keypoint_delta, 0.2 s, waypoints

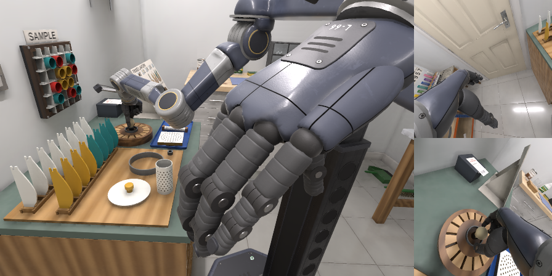R -326 403 946, 0 100 -1, -10 1 99, 28, tips 15 17 125, 15 76 126, 7 43 74, -10 41 66, -21 39 59. L 51 127 149, 0 100 0, 94 0 35, 96, tips 15 12 123, 21 -106 124, 4 -106 125, -13 -107 122, -28 -104 102. Base. Camera 485, 2 44 90, 100 -5 0

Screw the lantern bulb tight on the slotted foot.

R501499500521501504479500500t500500500i500500500m500500500r500500500l500501501 L500500500500500500500500500 B500500500
